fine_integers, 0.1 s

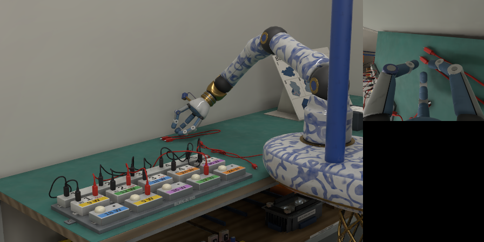R 696 14 43, 29 72 -64, -23 -59 -77, 24, tips 0 -20 146, 17 10 146, -17 10 147. Base. Camera -844 1443 599, 71 -66 -24, -69 -73 -2
69608,1388,4302,-22299,4265,-2033,2352,0,-1998,14649,1711,1010,14611,-1679,981,14686,0,0,0

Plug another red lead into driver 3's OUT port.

70253,3949,2978,-22215,4193,-1929,2378,0,-2032,14663,1731,1024,14657,-1668,983,14690,-5,8,4
